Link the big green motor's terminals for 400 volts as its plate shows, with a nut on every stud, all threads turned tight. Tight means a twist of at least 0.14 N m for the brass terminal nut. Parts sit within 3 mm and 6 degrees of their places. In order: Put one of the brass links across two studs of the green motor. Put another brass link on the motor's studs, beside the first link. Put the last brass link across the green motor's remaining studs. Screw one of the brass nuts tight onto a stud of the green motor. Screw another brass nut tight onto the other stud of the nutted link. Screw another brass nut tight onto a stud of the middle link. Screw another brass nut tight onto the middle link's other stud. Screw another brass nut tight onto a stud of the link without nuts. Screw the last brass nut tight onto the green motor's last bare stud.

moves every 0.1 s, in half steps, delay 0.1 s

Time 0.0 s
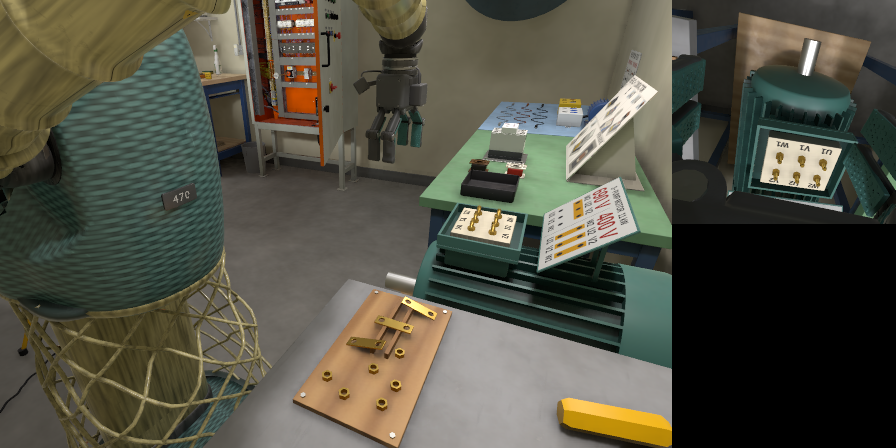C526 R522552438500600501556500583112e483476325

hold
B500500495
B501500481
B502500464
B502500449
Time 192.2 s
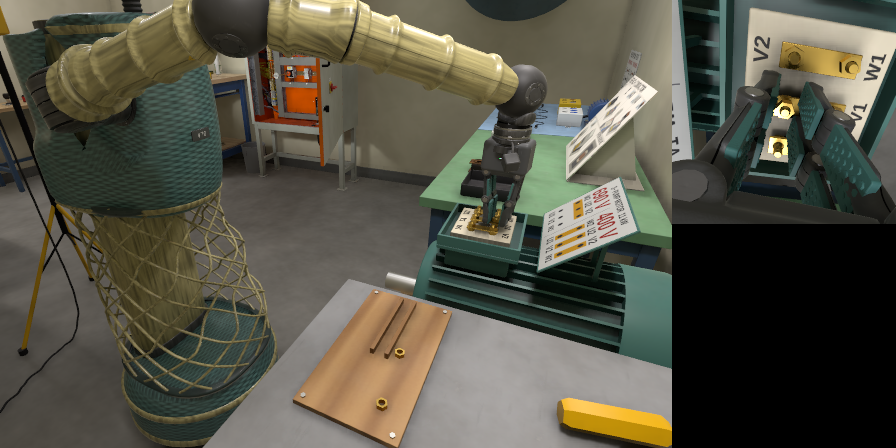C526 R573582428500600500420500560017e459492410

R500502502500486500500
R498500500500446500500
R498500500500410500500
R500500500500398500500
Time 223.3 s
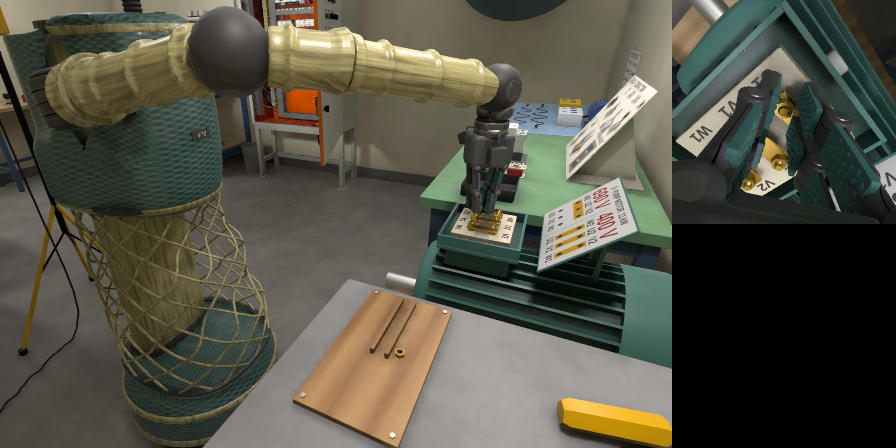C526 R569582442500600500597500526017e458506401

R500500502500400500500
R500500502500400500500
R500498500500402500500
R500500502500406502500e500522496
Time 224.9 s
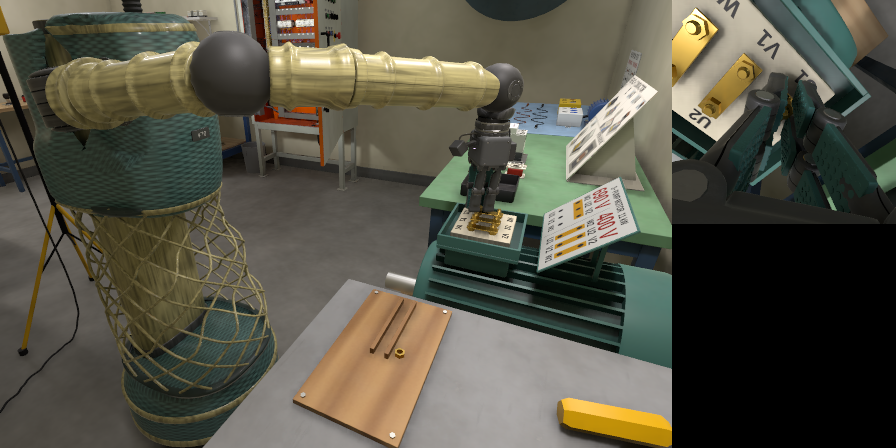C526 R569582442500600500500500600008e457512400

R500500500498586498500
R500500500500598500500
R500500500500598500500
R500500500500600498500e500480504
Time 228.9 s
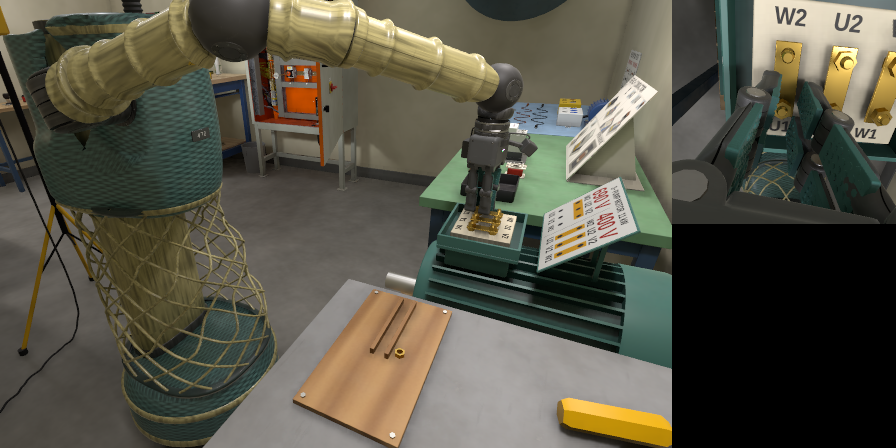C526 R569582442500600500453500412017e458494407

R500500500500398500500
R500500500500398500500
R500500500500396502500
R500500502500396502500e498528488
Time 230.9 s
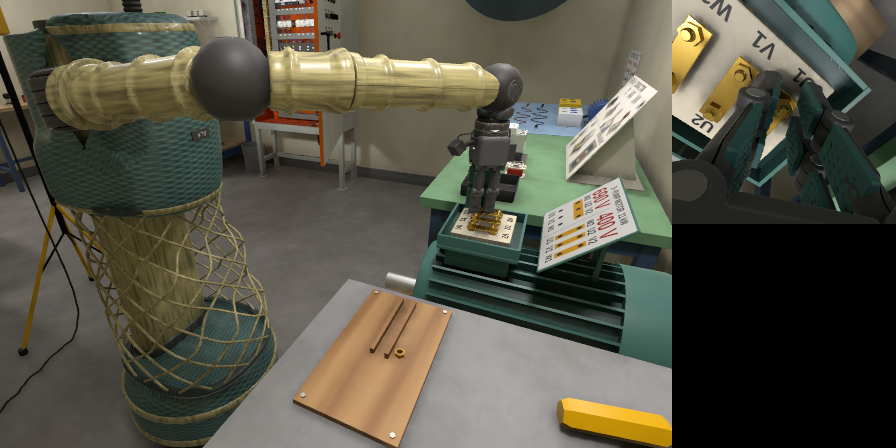C526 R569582442500600500501500600017e457513399

hold
R500500500500500500483
hold
hold
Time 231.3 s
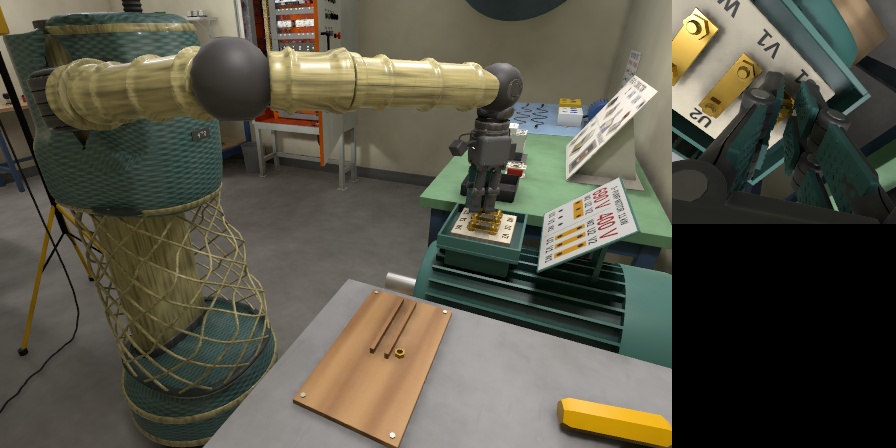C526 R569582442500600500500500600009e457513399

hold
hold
hold
R500500500500542500500
R500500500500586500500e500476506
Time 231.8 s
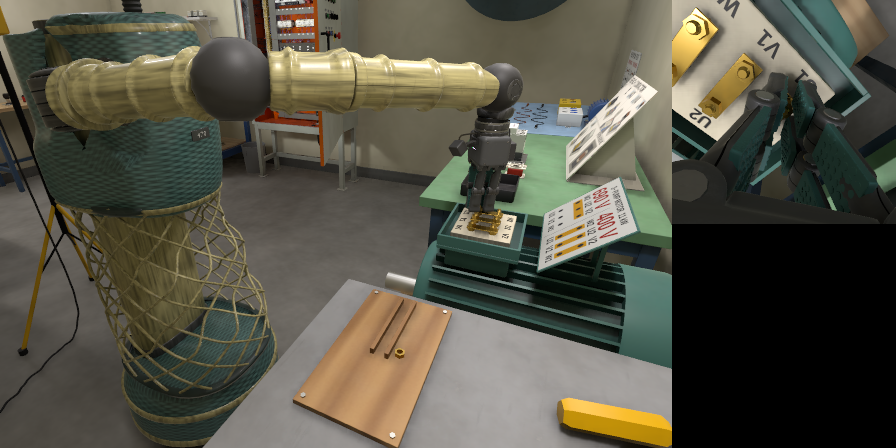C526 R569582442500600500505500600008e457513399

R500500500500598498500
R500500500498600498500
R500500500500600500500
R500500500500598500500
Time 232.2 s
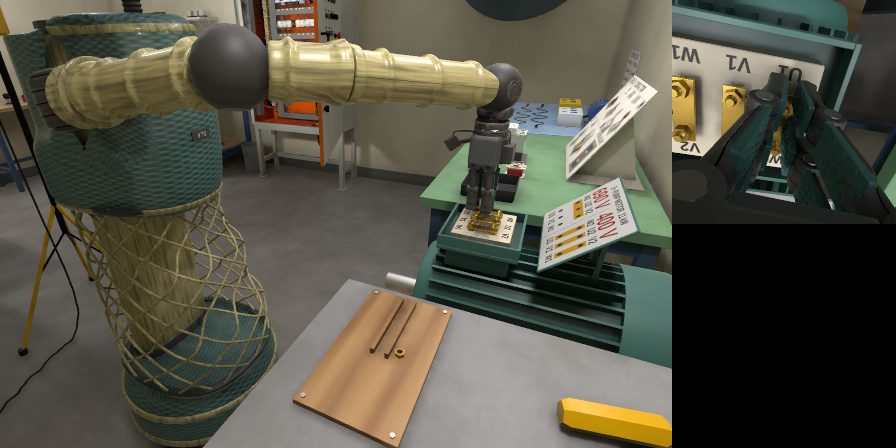C526 R569582442500600500572500570008e457509400

R500500500500598500500
R500500500500598500500
R500500500500600500500
R500500500498600500500
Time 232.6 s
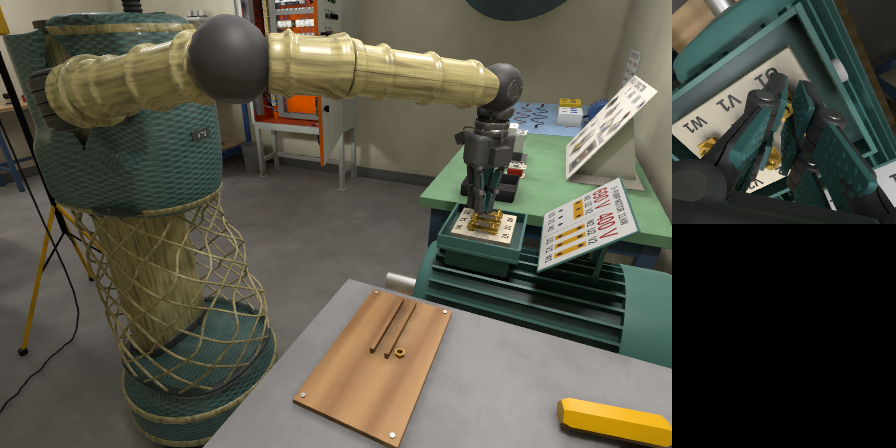C526 R569582442500600500600500502008e458506401

R500500500498600498500
R500500500500600498500
R500500498500604500500
R500500498500604500500
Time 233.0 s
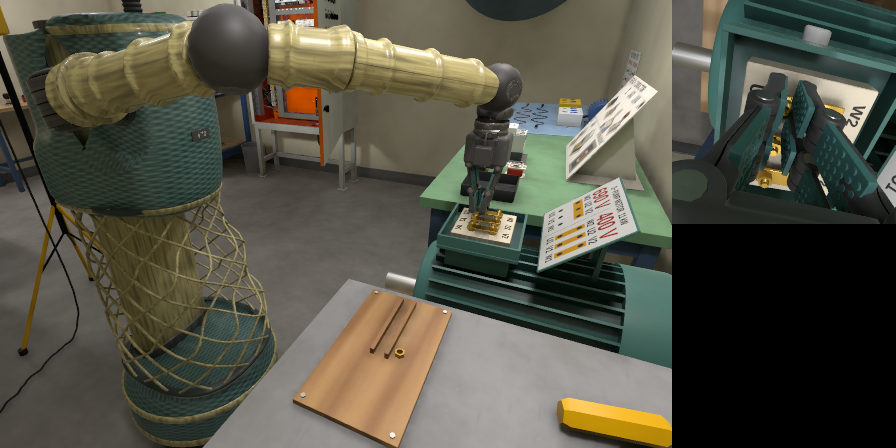C526 R569582442500600500572500431008e458503403

R500500500500604498500
R500500500498604498500
R500500500498602500500
R500500500500604500500
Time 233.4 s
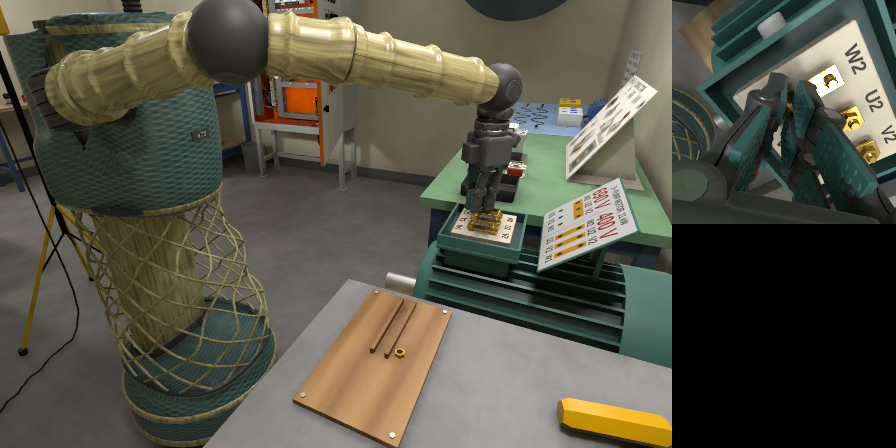C526 R569582442500600500502500400008e458499404

R500500500500604500500
R500500498498604500500
R500500498498604500500
R500498498498604498500e502470516
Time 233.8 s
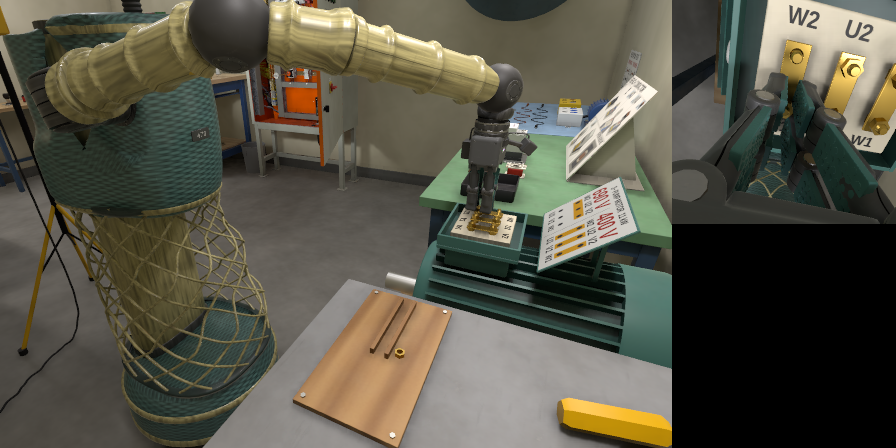C526 R569582442500600500429500429008e458495407

R500498498498604498500
R500498498498604500500
R500498498500604500500
R500498498500596498500
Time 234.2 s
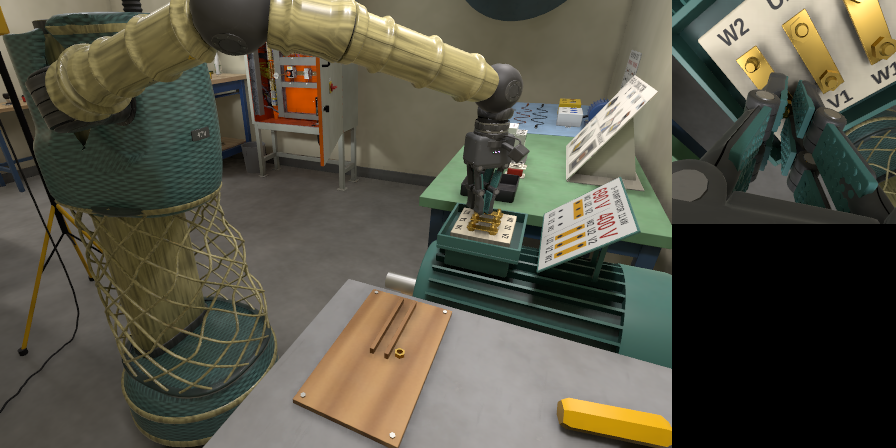C526 R569582442500600500400500501008e459489410

R500498498498578500500
R500498498498554500510
R500498500498526500509
hold
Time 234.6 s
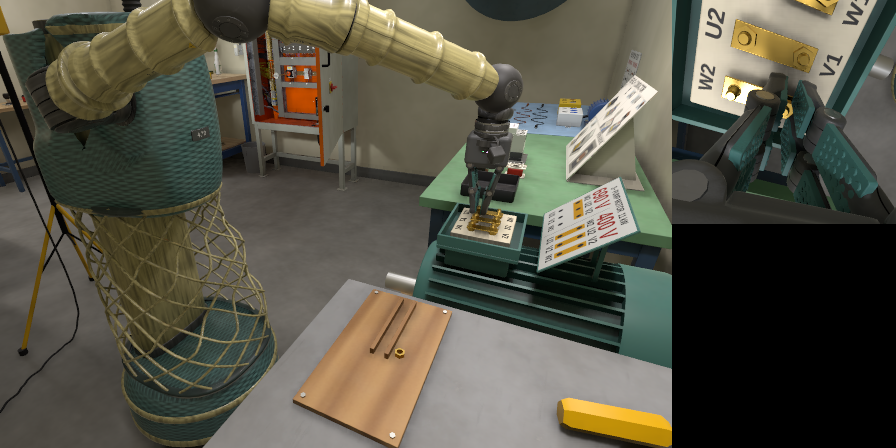C526 R569582442500600500413500550014e459486413

hold
R500500500500482500500
R500500500500442500500
R500500500500408500500
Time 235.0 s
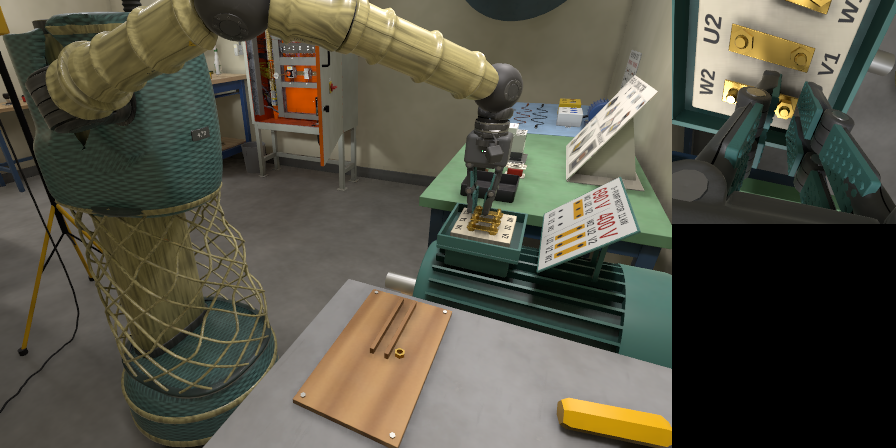C526 R569582442500600500409500541017e459487412

R500500500500398500500
R500500502500398502500
R500500500500396502500
R500500498500394500500
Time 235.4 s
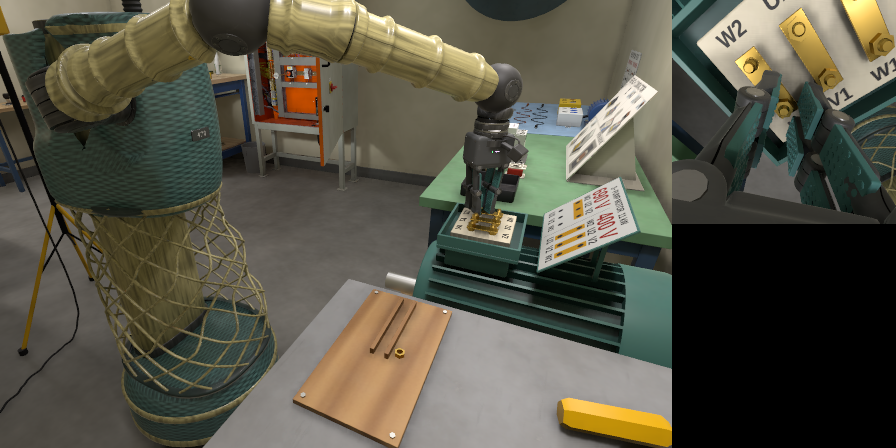C526 R569582442500600500406500465017e458493408

R500500500500396500500
R498500502500396500500
R500500502500398500500
R500500500500396502500
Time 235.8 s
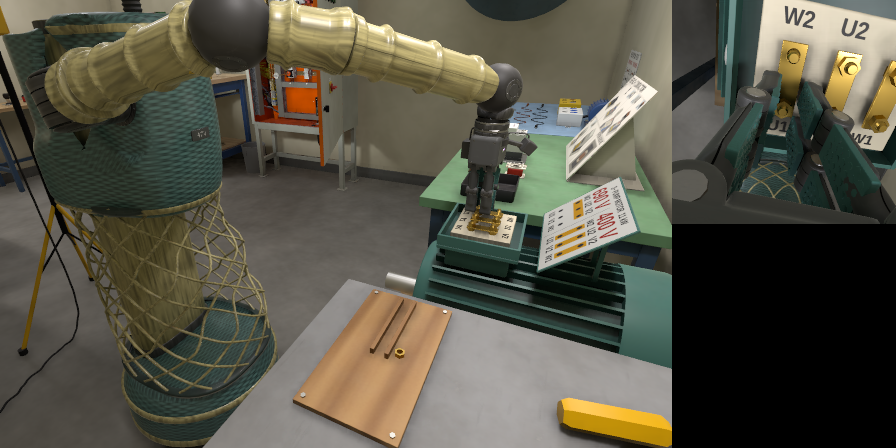C526 R569582442500600500460500408017e458498405

R500500500500396502500e500528490
R500500502500396500500
R500500502500398500500
R500500500500400500500
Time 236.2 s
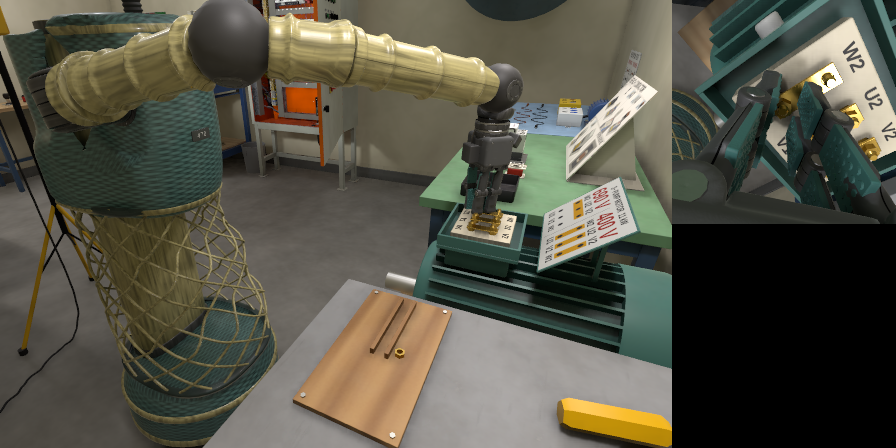C526 R569582442500600500538500407017e458503402

R500500500500400502500
R500498500500402502500
R500500502500402500500
R500500500500400500500
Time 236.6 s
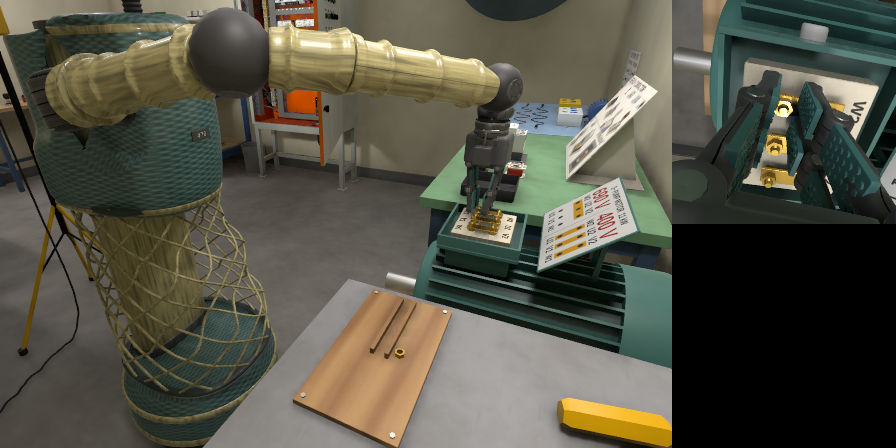C526 R569582442500600500587500450017e458505402

R498500500500400502500
R500500500500400502500
R500500502500400500500
R500500500500402500500
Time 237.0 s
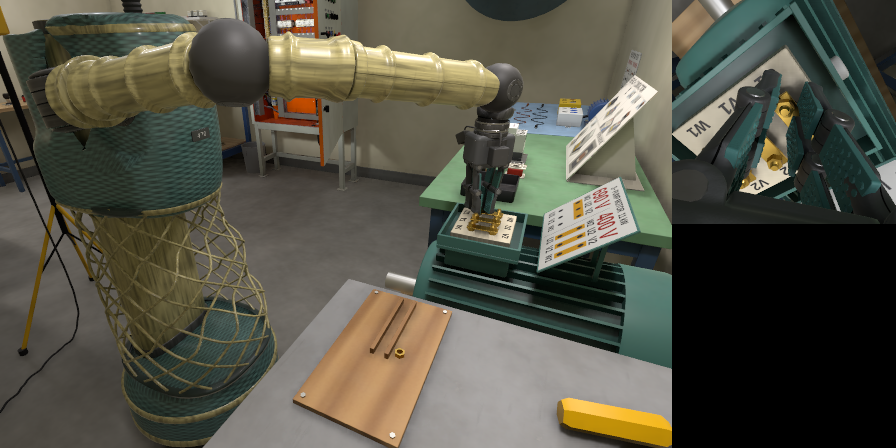C526 R569582442500600500594500533017e457509400

R500500500500402500500
R500500500500402500500
R500498502500402502500
R500498502500410502500e498522496
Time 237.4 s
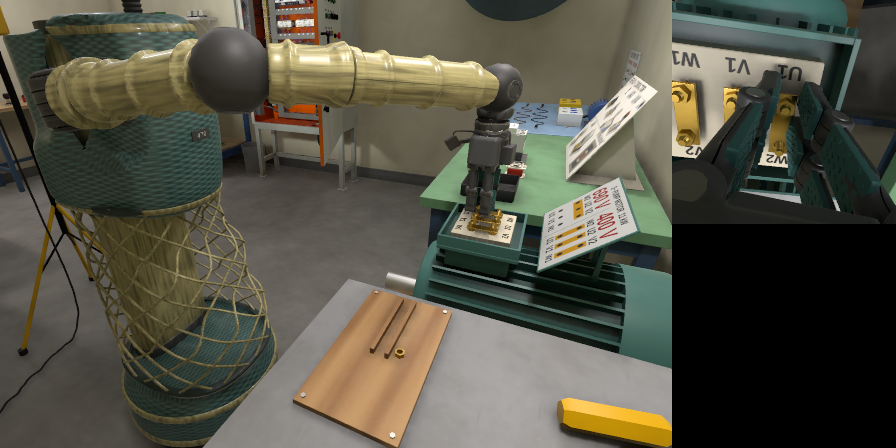C526 R569582442500600500546500589017e457511400

R500500502500428500500
R500502500500454500500
R500498500500480500500
hold
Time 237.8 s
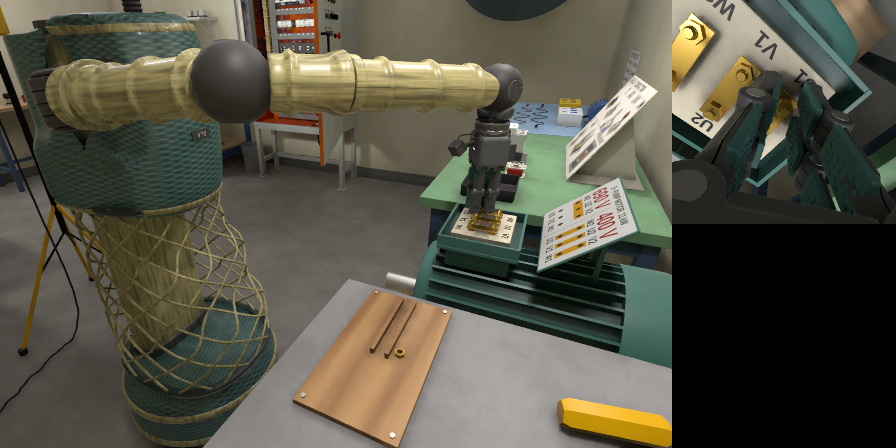C526 R569582442500600500503500600017e457514399

hold
R500500500500500500483
hold
hold
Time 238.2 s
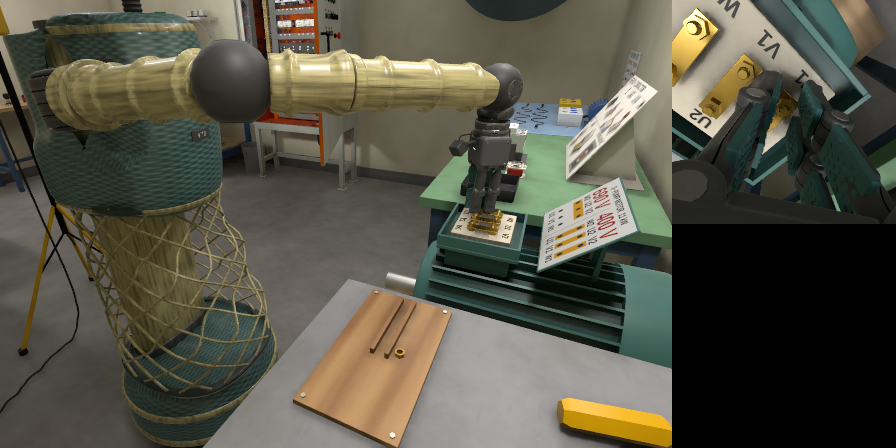C526 R569582442500600500500500600013e457514399

hold
hold
hold
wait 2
R500500500498544500500
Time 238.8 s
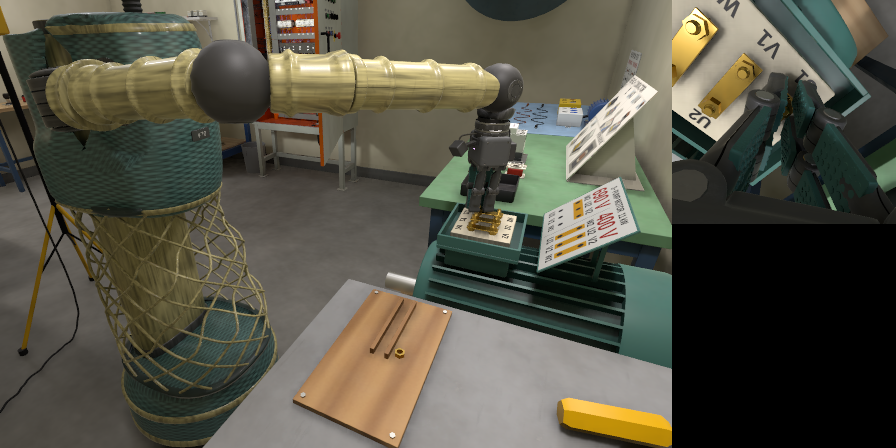C526 R569582442500600500500500600008e457514399

R500500500498588498500
R500500500500600498500
R500500500500600500500
R500500500500600500500
